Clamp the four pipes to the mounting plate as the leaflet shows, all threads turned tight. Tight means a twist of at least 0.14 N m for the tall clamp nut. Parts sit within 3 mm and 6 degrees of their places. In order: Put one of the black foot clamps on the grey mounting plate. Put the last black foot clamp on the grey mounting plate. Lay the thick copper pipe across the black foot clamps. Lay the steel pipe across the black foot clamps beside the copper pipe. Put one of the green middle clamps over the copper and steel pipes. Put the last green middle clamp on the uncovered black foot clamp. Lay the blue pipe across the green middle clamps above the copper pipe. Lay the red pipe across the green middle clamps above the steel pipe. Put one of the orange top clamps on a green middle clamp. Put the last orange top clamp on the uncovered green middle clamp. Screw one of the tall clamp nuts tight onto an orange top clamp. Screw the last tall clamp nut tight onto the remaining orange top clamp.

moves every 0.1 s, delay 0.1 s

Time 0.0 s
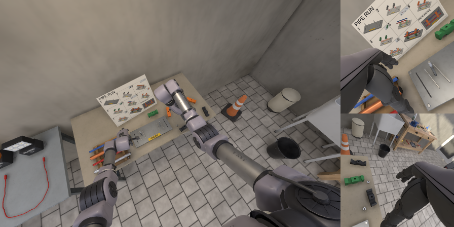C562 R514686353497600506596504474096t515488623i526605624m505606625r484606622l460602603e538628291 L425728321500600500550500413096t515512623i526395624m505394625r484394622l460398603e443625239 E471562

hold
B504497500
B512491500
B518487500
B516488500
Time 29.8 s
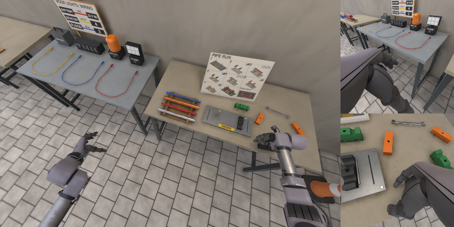C563 R641700307450586503576543548025t515518624i523574626m505543574r489540566l473538559e613631220 L405670293540585534565500424096t515512623i526395624m505394625r484394622l460398603e390626176 E500563

R517484493509483503500
R517481494510484502500
R517478496511484500500
R518475497512485499500
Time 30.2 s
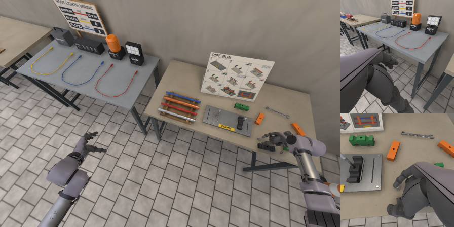C563 R649693304446584501559537572025t515518624i523574626m505543574r489540566l473538559e624621215 L405670293540585534565500424096t515512623i526395624m505394625r484394622l460398603e390626176 E500563

R519473499513486498500
R518472500513487497500
R517472501513489496500
R514476502511492496500
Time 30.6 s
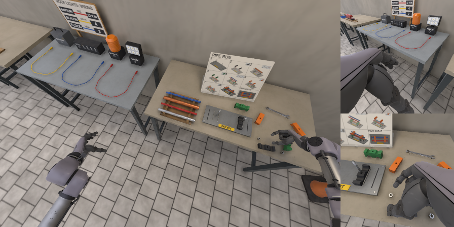C563 R656683304448585505545523586025t515518624i523574626m505543574r489540566l473538559e630613213 L406670293540585534565500424096t515512623i526395624m505394625r484394622l460398603e390626176 E500563

R511479502509494497500
R507486502506496498500
hold
hold
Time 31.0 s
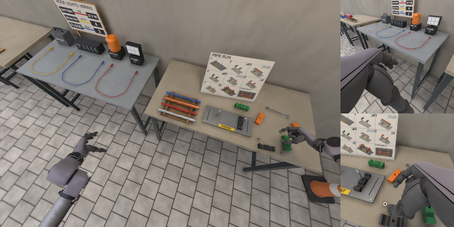C563 R661674305451587511537509592025t515518624i523574626m505543574r489540566l473538559e635605211 L406670293540585534565500424096t515512623i526395624m505394625r484394622l460398603e390626176 E500563

hold
B497496500
B489487500
B479476500
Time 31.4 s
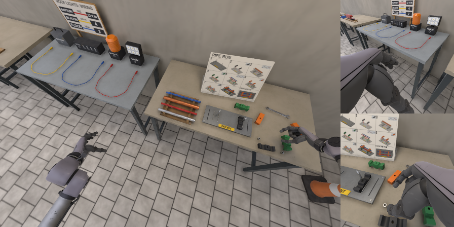C563 R660674305451586512537509592025t515518624i523574626m505543574r489540566l473538559e636605210 L405670293540585535565500424096t515512623i526395624m505394625r484394622l460398603e391626175 E500563

B473471500
B474472500
B483482500
hold
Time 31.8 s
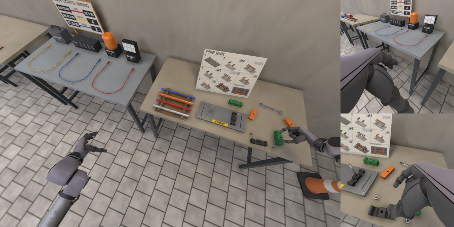C563 R661674305451587511537509592025t515518624i523574626m505543574r489540566l473538559e635605211 L406670293540585534565500424096t515512623i526395624m505394625r484394622l460398603e390626175 E500563

R497500503
hold
hold
hold
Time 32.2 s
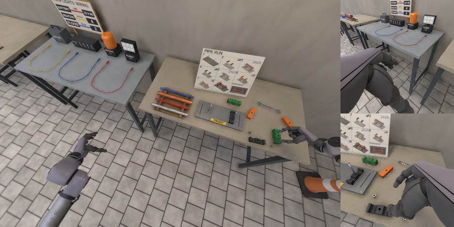C563 R660674305451586512537509592025t515518624i523574626m505543574r489540566l473538559e635605211 L405670293540585535565500424096t515512623i526395624m505394625r484394622l460398603e390626176 E500563

hold
hold
hold
R497509501
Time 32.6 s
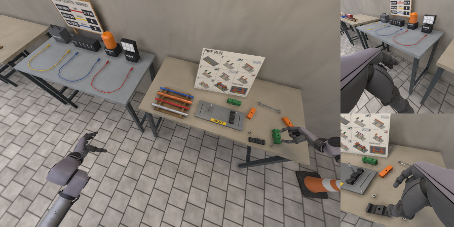C563 R661674305451587511537509592025t515518624i523574626m505543574r489540566l473538559e635605211 L406670293540585534565500424096t515512623i526395624m505394625r484394622l460398603e390626176 E500563

R494520502
R489534502
R488542503
R487544503
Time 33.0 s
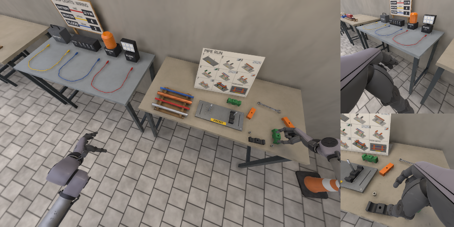C563 R658684306451586511537509592025t515518624i523574626m505543574r489540566l473538559e629614215 L406670293540585534565500424096t515512623i526395624m505394625r484394622l460398603e390626176 E500563

R488541504
R491533502
R493526502
R496514501
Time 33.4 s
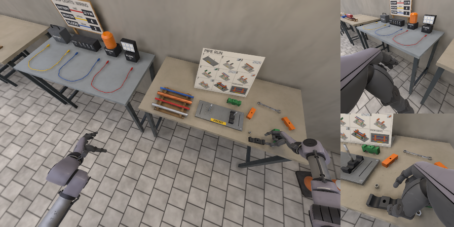C563 R654698307451586511537509592025t515518624i523574626m505543574r489540566l473538559e622621221 L405670293540585535565500424096t515512623i526395624m505394625r484394622l460398603e390626176 E500563

hold
hold
hold
R495508501
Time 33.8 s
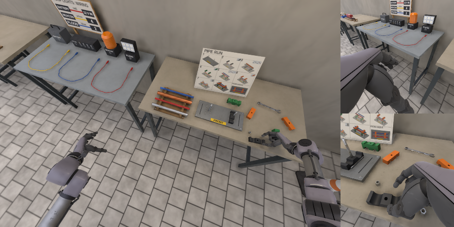C563 R652702307451586511537509592025t515518624i523574626m505543574r489540566l473538559e620623223 L406670293540585534565500424096t515512623i526395624m505394625r484394622l460398603e390626176 E500563

R491516502
R489518503
R491515502
R494510502
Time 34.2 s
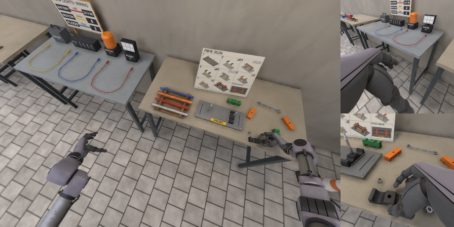C563 R650707308451586511537509592025t515518624i523574626m505543574r489540566l473538559e618625226 L405670293540585534565500424096t515512623i526395624m505394625r484394622l460398603e390626176 E500563

R496507500
R498503501
hold
hold
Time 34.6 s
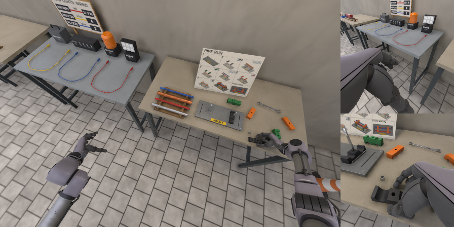C563 R648710308451587511537509592025t515518624i523574626m505543574r489540566l473538559e616626228 L405670293540585534565500424096t515512623i526395624m505394625r484394622l460398603e390626176 E500563

hold
Rt500501500i500498500
Rt500505500i499495500
Rt500508500i499492500
Rt500510500i499490500
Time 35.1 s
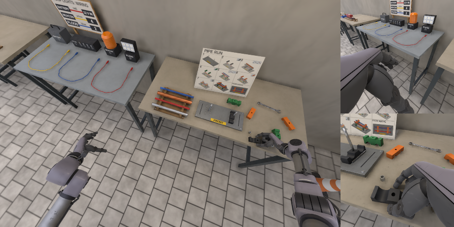C563 R648710308451587511537509592021t515521624i523571626m505543574r489540566l473538559e616626228 L406670293540585534565500424096t515512623i526395624m505394625r484394622l460398603e390626176 E500563

Rt500510500i499490500
Rt501501500i500496499
Rt501510497i499489496m500500498r500500498l500500499
Rt502519494i498481492m500500497r500500497l500500497
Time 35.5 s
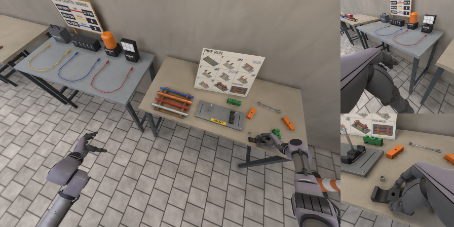C563 R648709308451587511537509592014t515525625i522566626m505543574r489540566l473538559e616626228 L406670293540585534565500424096t515512623i526395624m505394625r484394622l460398603e390626176 E500563

R500499500t502522493i498479492m500500497r500500497
R501493500t503524493i498478492m500500497r500500497l500500498
R502485500t505523493m500500497r500500497l500500498
R502471501498500501500m500500497r500500497l500500498
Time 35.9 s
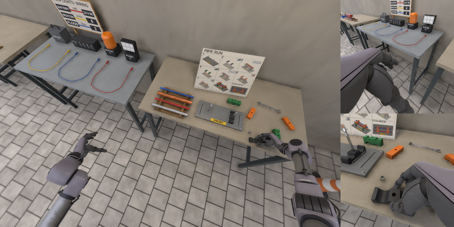C563 R648708308451586511537509592012t512527624i522564625m505544570r489540562l473538556e617626225 L405670293540585534565500424096t515512623i526395624m505394625r484394622l460398603e390626176 E500563

R501460501496501503500i498478491m500500497r500501497l500500498
R500454501492502505500
R497457500489503506500m500500497r500501498l500501498
R492471500487506505500
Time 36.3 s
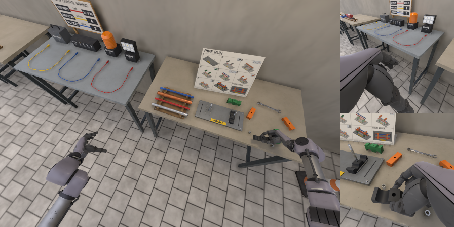C563 R648692308448585505539518590012t513527624i522564625m505544566r488541558l473538554e625620217 L406670293540585534565500424096t515512623i526395624m505394625r484394622l460398603e390626176 E500563

R487489498486508503500t506523493m500501497r500501498l500501498
R482506497486511502500
R481516498486513501500
R481519499487514500500r500501499l500501499
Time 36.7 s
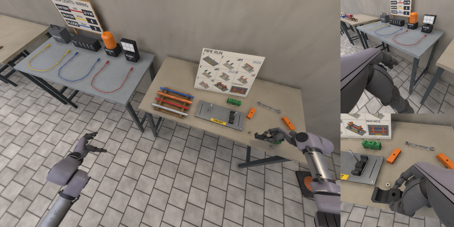C563 R643688307445583497547534582013t513526624i522564625m505544563r488542556l473539552e624621216 L406670293540585534565500424096t515512623i526395624m505394625r484394622l460398603e390626176 E500563

R482517500488514499500
R484514500490515497500
R485512501491516496500
R486510502492516495500
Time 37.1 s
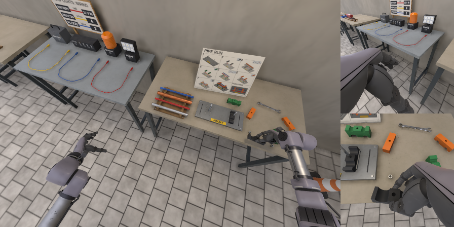C563 R636695307446584494565546561013t513526624i522564625m505545563r488543555l472540551e614630218 L406670293540585535565500424096t515512623i526395624m505394625r484394622l460398603e390626176 E500563

R487507503493516495500
R488504504494517494500
R489502503496517494500
R489501503497517493500
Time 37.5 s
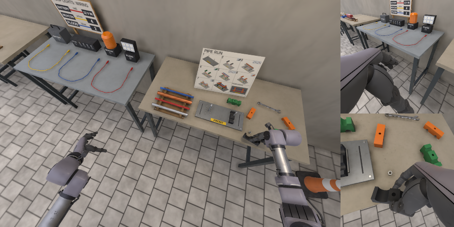C563 R631698308451587499580545539013t513526624i522564625m505545563r488543555l472540551e606636221 L406670293540585535565500424096t515512623i526395624m505394625r484394622l460398603e390626176 E500563

R490499504498517493500
R490497504499517493500
R491495504500518493500t507523492l500501500
R492494503500517493500
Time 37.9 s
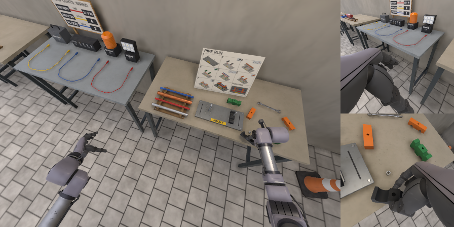C563 R627697310461592508591537517013t514526624i522564625m505545563r488543555l472540551e598641222 L406670293540585535565500424096t515512623i526395624m505394625r484394622l460398603e390626176 E500563

R492493503501517493500
R493491503502517492500
R493490502503517492500t504523493
R493489502504517492500
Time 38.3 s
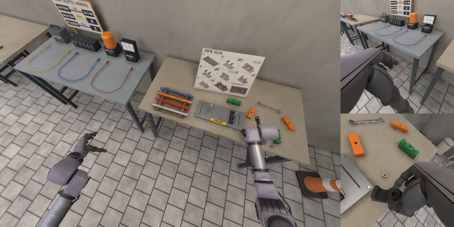C563 R625695311472595517596528497013t516526624i522565625m505545563r488543555l472541551e592643223 L406670293540585534565500424096t515512623i526395624m505394625r484394622l460398603e390626176 E500563

R493488502504516493500
R493486502505516493500
R493486501505516492500
R493486499505516492500
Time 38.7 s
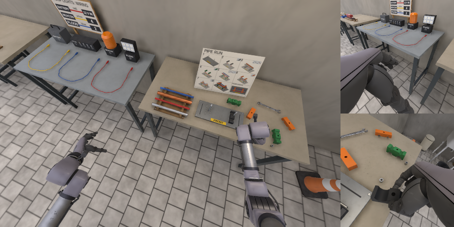C563 R622689312490595529595518473013t515526624i522564625m505545563r488543555l472541551e583646225 L406670293540585535565500424096t515512623i526395624m505394625r484394622l460398603e390626176 E500563

R492484499506516492500
R493483499507516493500
R493483498507516493500
R493484498507514493500
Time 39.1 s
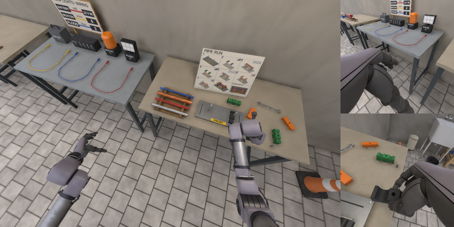C563 R620682312508592538588512453013t515526624i522564625m505545563r488543555l472541551e576648227 L406670293540585534565500424096t515512623i526395624m505394625r484394622l460398603e390626176 E500563

R494485498506512493500
R495488497505510495500
R496491498504507496500
R498495499503504498500
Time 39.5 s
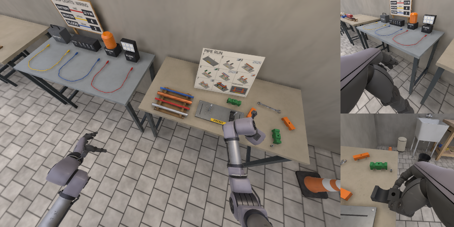C563 R618677311521588543580509441013t515526624i522564625m505545563r488543555l472541551e572649228 L405670293540585534565500424096t515512623i526395624m505394625r484394622l460398603e390626176 E500563

R499498500501502499500
hold
hold
B501501501
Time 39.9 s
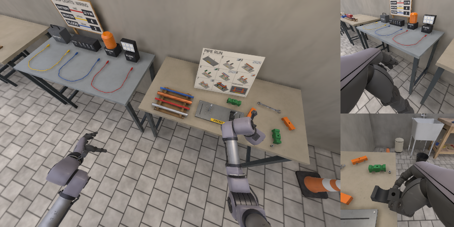C563 R618675311525586544578509438013t515526624i522564625m505545563r488543555l472541551e571649228 L406670293540585534565500424096t515512623i526395624m505394625r484394622l460398603e390626176 E500563

B508506510
R500500500 B519515525
Rt503523493 B531526541
B537532549
